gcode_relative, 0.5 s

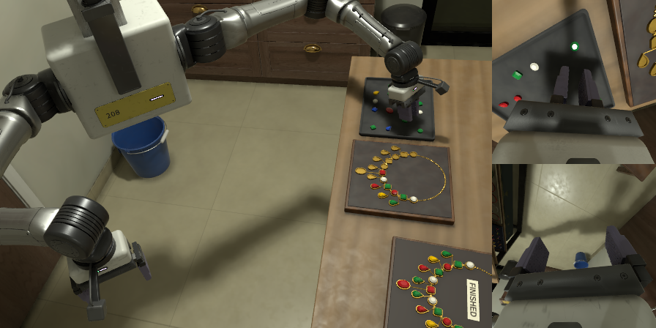R 603 -151 1054, 0 0 -100, 0 -100 0, 94. L 343 705 854, 25 8 -96, 30 -95 0, 20. Camera 1068 -1 1742, -65 18 -74, 40 91 -13

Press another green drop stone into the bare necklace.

T2 G91 G1 X-6.9 Y9.7 Z-15.9 A-0.2 B0.0 C5.9 S19.7
